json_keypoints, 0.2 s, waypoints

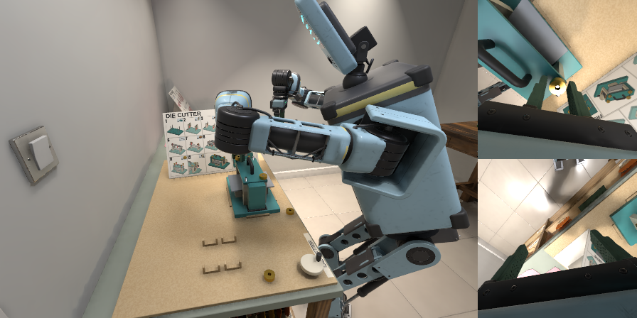R 383 -202 1041, 0 0 -100, 0 100 0, 110. L 487 74 982, -1 1 -100, 91 -42 -1, 35. Base. Camera 188 816 1359, 33 -84 -43, -93 -36 -3
{"right": {"points": [382.8, -202.4, 1161.0, 382.7, -267.1, 1040.9, 382.7, -137.1, 1041.2]}, "left": {"points": [487.3, 72.7, 1101.5, 511.5, 62.1, 981.2, 461.5, 85.3, 981.8]}, "base": [0.0, 0.0, 0.000]}

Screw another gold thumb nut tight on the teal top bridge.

{"right": {"points": [382.7, -202.4, 1161.0, 382.6, -267.2, 1040.9, 382.7, -137.2, 1041.2]}, "left": {"points": [488.0, 73.2, 1102.5, 514.3, 75.6, 982.2, 459.3, 71.7, 982.7]}, "base": [0.1, -0.2, 0.000]}
